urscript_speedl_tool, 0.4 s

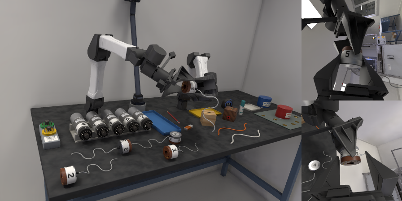R 176 241 942, 90 44 -9, 32 -77 -55, 75. L 182 253 941, -55 -37 -75, 12 85 -52, 54. Camera 541, 3 33 94, 100 -10 0

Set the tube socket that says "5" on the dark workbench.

speedl(in_tool([-0.099, -0.069, -0.174, 0.20, -0.10, -0.20]), a=5) # right
rq_move(0) # right
speedl(in_tool([0.022, 0.061, -0.080, -0.52, 0.05, 0.06]), a=5) # left
rq_move(105) # left
